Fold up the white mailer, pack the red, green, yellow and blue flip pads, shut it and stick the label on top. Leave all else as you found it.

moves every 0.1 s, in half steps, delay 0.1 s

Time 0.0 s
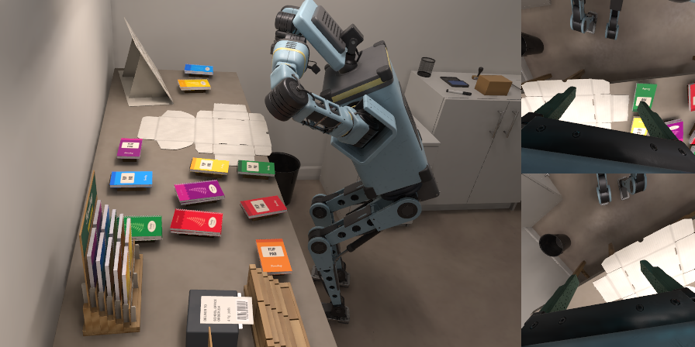C532 R537671707500600500481500402110e571633773 L540670631500600500481500402110e530633556

hold
B500498502
B500494506
B500489512
B500483518
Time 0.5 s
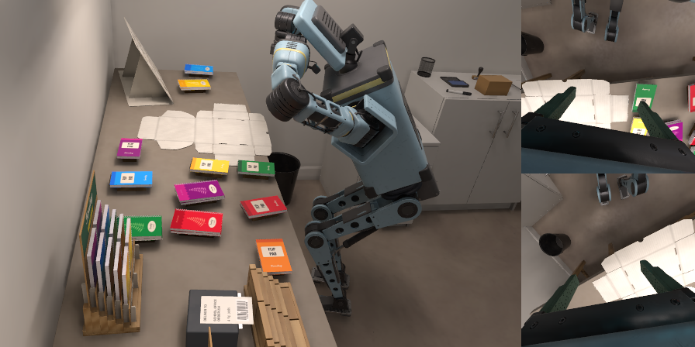C532 R536671707500600500482500402110e570633774 L541670631500600500482500402110e531633557

B501477523
B501473528
B501469532
B501467535
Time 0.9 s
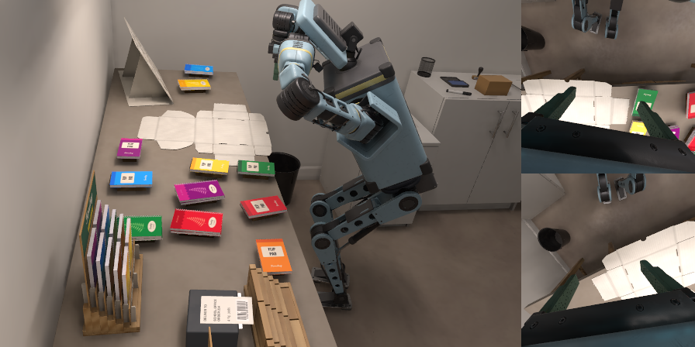C532 R534671710500600500489500401110e563633779 L544670635500600500490500401110e539633559

B502465536
B502464537
B502464537
B501465536
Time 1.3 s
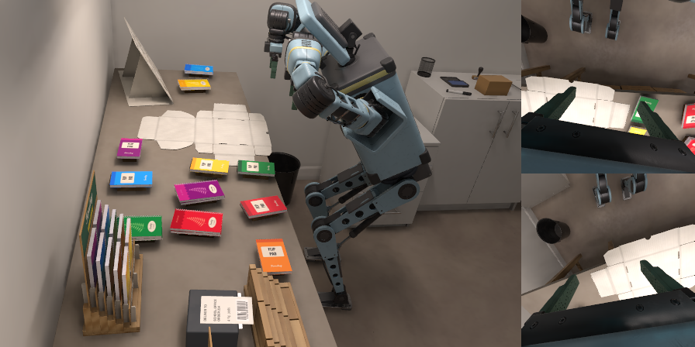C532 R529671715500600500500500400110e552633786 L548670641500600500501500400110e551633565

B501468534
B501471531
B501475527
B501479522
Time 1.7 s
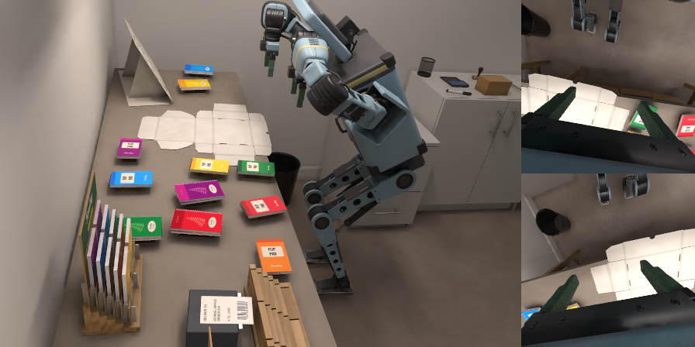C532 R525671718500600500511500401110e537633792 L551670647500600500512500401110e564633573

B500484516
B500490510
hold
hold
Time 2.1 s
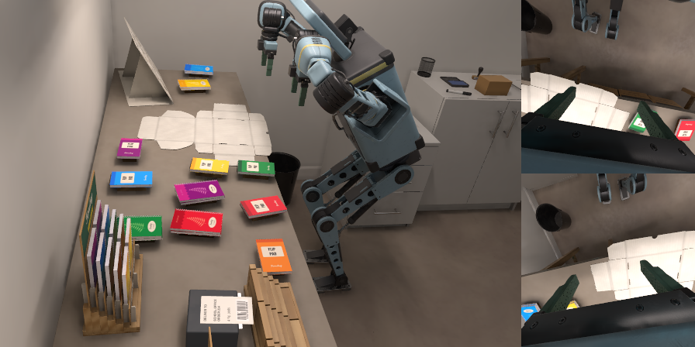C532 R523671720500600500515500401110e534633793 L552670650500600499515499401110e567633575

hold
hold
hold
hold
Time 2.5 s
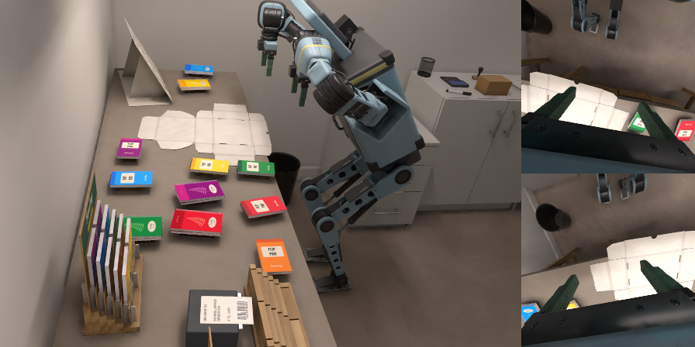C532 R523671719500600500515500401110e534633793 L552670649500600500515500401110e567633575

hold
L482508501502512505460
L459516504504528511460
L432526506507548514460
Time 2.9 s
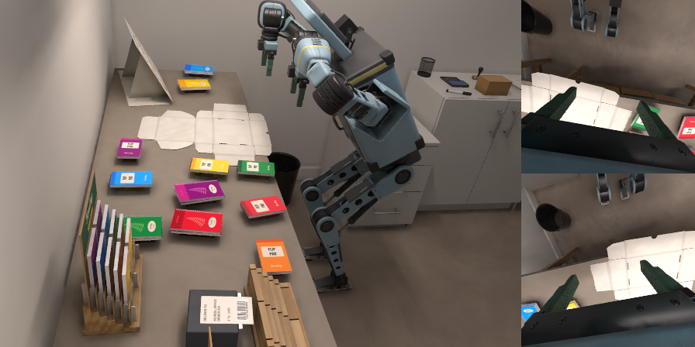C532 R523671719499600500515500401110e534633793 L549671650497600501509501400101e567634575

L411536510509564519460
L401540512509572524460
L399542511509574525460e483556493
L399540511509574525460e487552494
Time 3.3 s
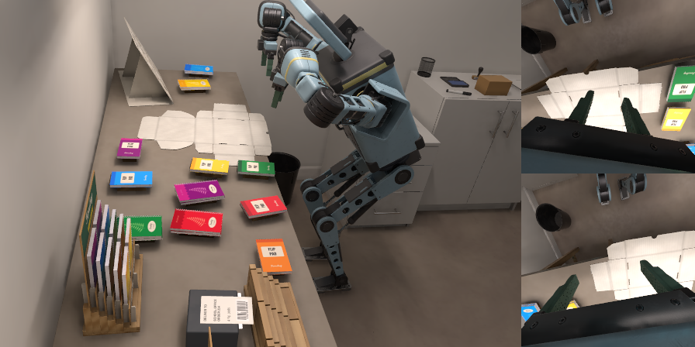C532 R523671719500600500515500401110e534633793 L530679652486598512461505408043e562644575

L399540513510574526464e486556498
L399542513510574526500e484554502
L400540514510574526500
L403540513509574524500
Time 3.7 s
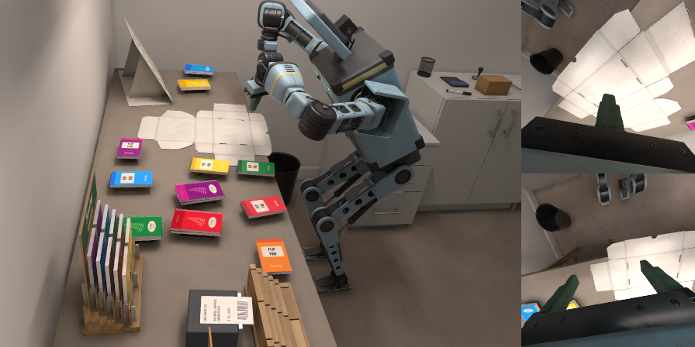C532 R523671719500600500515500401110e534633793 L509687655480594529418500442000e559656575

L408536513509570524500
L428530510509556519500
L452520505505538513500
L477508503503518508500
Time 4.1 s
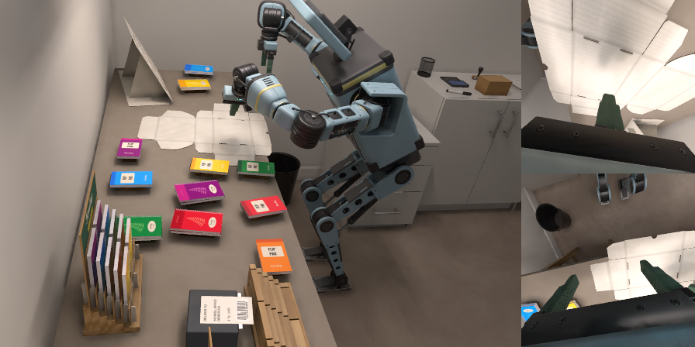C532 R523671719500600500515500401110e534634793 L492694657484588544402490484000e553666579

L493502501
hold
L500500500500500500500
hold
R501502498500500500460 L499502502
R505514489497500503460 L493514510501500503500
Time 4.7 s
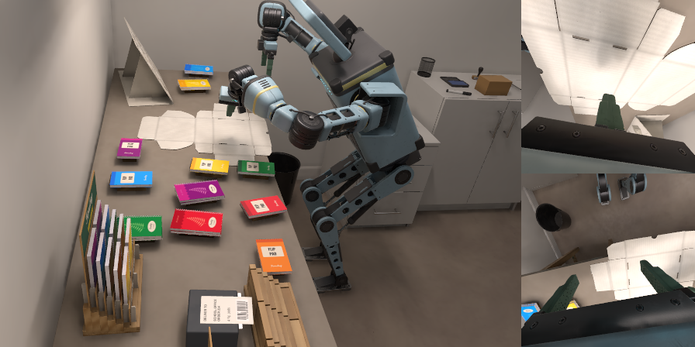C532 R523671719500600500515500401110e533634793 L490695658484588546401488489000e552668581

R509528473494502508460 L488530523505500504500
R514548456490502513460 L478552541509500508500e492532514
R521564441487502516460 L473568552513500510500e489540519
R526574435486502518460 L475574548513500510500
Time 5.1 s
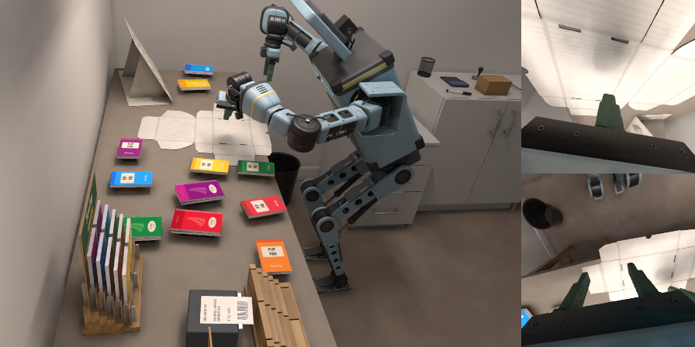C532 R526681711491599493513495401053e531635790 L485705666480584551402483488000e551674584

R527576431483504519460 L480570537509500508500
R526576430483504519461e474512450 L489560521
R525574432483502519500e475512437 L496548509501500503500
R527572433483502519500 L500536500
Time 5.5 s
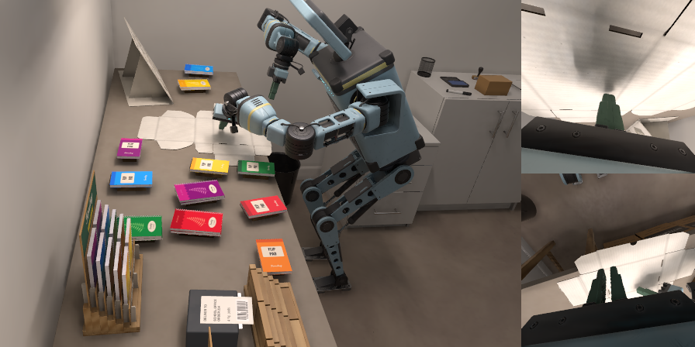C532 R532697696476596483513485402000e525638779 L483718671477580555403480487000e550682586

R525568437484502517500 L501526498
R517554451487502514500 L501524498
R511538465492502509500 L501528498
R503520482
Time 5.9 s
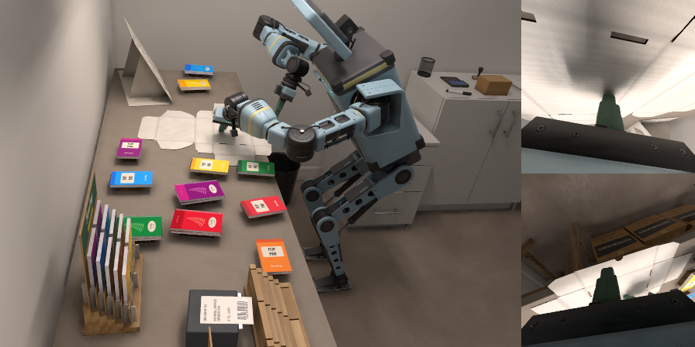C532 R536709685466591475513478403000e520643765 L483719671475579556403479487000e551683586

hold
hold
hold
hold
hold
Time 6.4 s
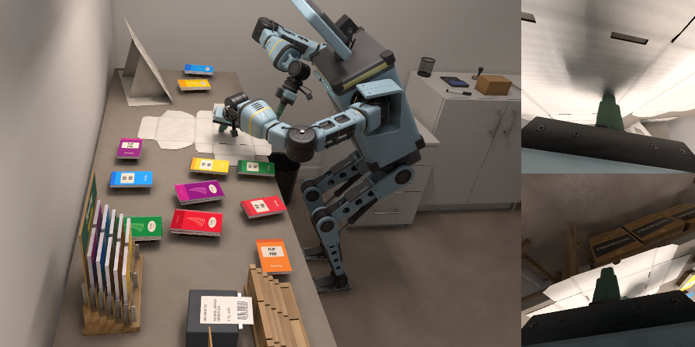C532 R536710684466590474513477403000e520644764 L483719671475579556403479487000e551683586

R494500499
hold
R496502500
hold
hold
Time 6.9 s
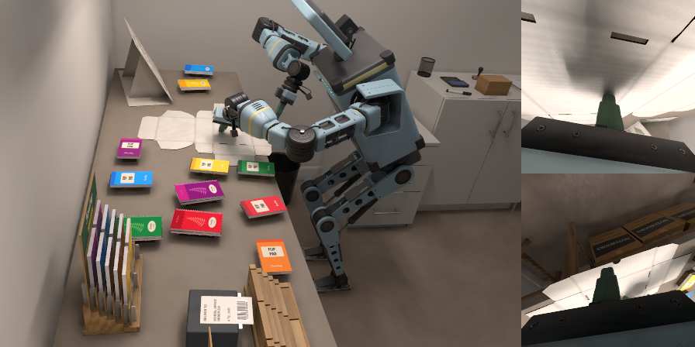C532 R536710684466590474513477403000e520644765 L483719671475579556403479487000e551684586

R497520501
R499544502
R497568503500500500500e490536489
R491578501
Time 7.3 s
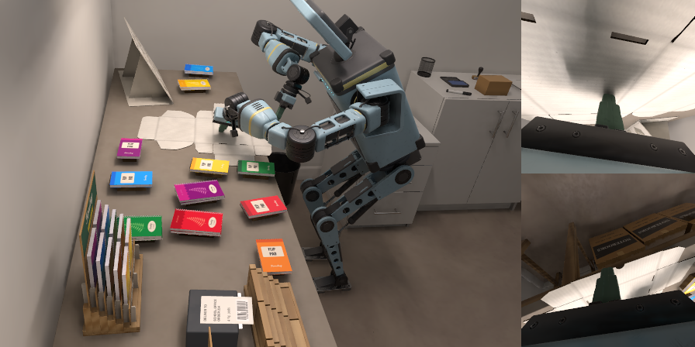C532 R536716684466590474513477403000e519647764 L483719671475579556403479487000e551684586

R490568498 L501528498497500497500
R488544497
R479512498
R470486498
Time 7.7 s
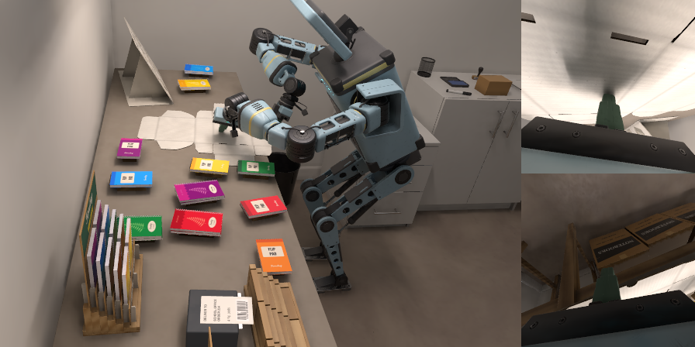C532 R534728684466590474513478403000e517655762 L483719671475579556403479487000e551684586

R471460496
R476442496
R465434496e513454521
R450438494498500499500
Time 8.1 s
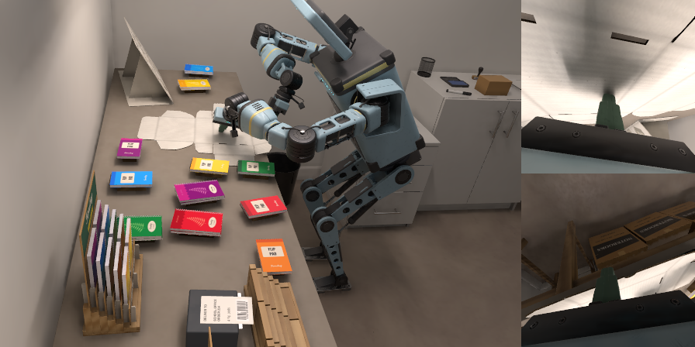C532 R530719684466591474513478403000e518651765 L482719671475579556403478487000e551684586

R436446492493498486500
R431456492487496470500
R431474494483494462500
R437490495483492464500
